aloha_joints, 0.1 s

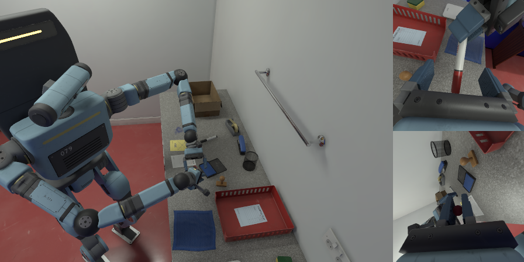R joints 69 -9 -76 62 -93 43 57, 620 301 202, 6 82 -57, 4 -57 -82, 16. L joints 102 76 -128 118 -127 4 27, 556 349 179, 65 -59 -48, -67 -75 0, 94. Torso joints 415. Camera 1023 -359 1179, -42 62 -66, 81 59 4
[1.780, 1.318, -2.239, 2.065, -2.214, 0.077, 0.479, 1.00, 1.205, -0.154, -1.325, 1.077, -1.622, 0.751, 0.990, 0.17, 0.415]

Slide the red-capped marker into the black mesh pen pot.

[1.779, 1.318, -2.237, 2.065, -2.215, 0.078, 0.480, 1.00, 1.205, -0.150, -1.325, 1.081, -1.622, 0.752, 0.984, 0.00, 0.415]
